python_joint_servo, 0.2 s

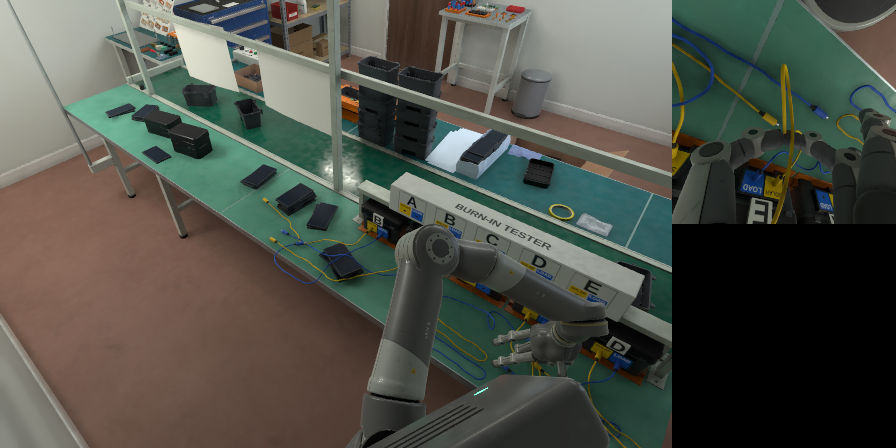R joints 60 60 -65 105 -82 -76 15, -51 -557 822, 14 -15 -98, 87 49 5, 0, tips 0 -12 158, 30 104 172, 0 8 161, -30 101 173. Torso joints 704. Base. Camera -42 220 1868, 49 -55 -68, -76 -65 -3
arm.servo_j([1.039, 1.056, -1.141, 1.834, -1.426, -1.334, 0.266])
arm.gripper.move(0.000)
arm.move_thumb(0.000, -0.012, 0.158)
arm.move_index(0.030, 0.104, 0.172)
arm.move_middle(0.000, 0.008, 0.161)
arm.move_ring(-0.030, 0.101, 0.173)
torso.move(0.704)
base.move(0.000, 0.000, 0.000)

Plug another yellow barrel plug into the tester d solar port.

arm.servo_j([0.920, 1.031, -1.162, 1.907, -1.428, -1.268, 0.408])
arm.move_thumb(0.000, -0.009, 0.156)
arm.move_index(0.030, 0.103, 0.173)
arm.move_middle(0.000, 0.001, 0.157)
arm.move_ring(-0.030, 0.100, 0.173)
